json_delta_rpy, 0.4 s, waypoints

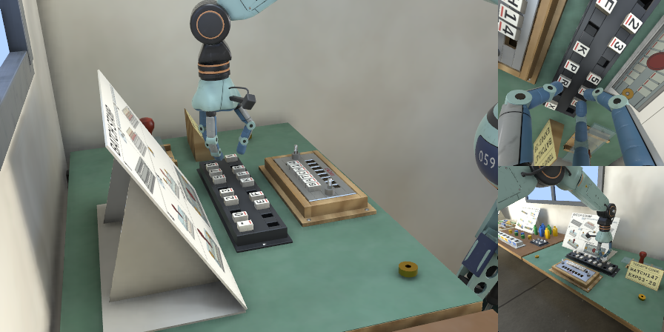R 612 -147 899, -1 0 -100, 100 -6 -1, 28, tips 0 -39 146, 11 7 147, -11 7 147. Base. Camera 880 904 1307, -27 -88 -38, -95 32 -5

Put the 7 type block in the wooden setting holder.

{"arm": {"position": {"x": 26.1, "y": -7.7, "z": -31.0}, "rotation": {"roll": -0.1, "pitch": -0.6, "yaw": -0.2}, "index": {"index_x": -0.3, "index_y": 0.0, "index_z": 0.0}, "middle": {"middle_x": -0.1, "middle_y": 0.1, "middle_z": 0.0}}}
